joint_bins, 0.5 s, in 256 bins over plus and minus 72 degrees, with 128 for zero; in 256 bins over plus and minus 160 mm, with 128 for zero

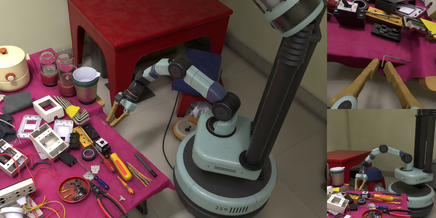R joints 20 59 78 -116 -45 -118, 499 -9 283, 45 52 -73, 76 -65 0, 13. Torso joints 130. Camera 163 1020 1391, 9 -72 -69, -98 -19 8

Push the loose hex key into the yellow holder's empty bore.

128 129 127 128 128 128 1 128
